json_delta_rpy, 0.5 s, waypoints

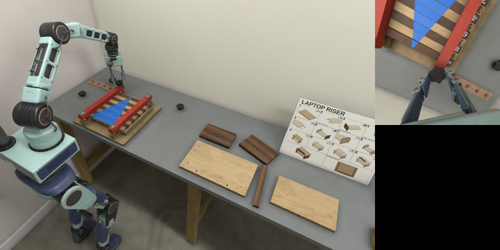R 622 105 126, 1 0 -100, -67 74 0, 42. Base. Camera -329 -909 991, 64 34 -68, 49 -87 2

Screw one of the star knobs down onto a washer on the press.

{"arm": {"position": {"x": -1.0, "y": -0.5, "z": 1.1}, "rotation": {"roll": -0.3, "pitch": 0.4, "yaw": 0.3}, "grip": 0.41}}
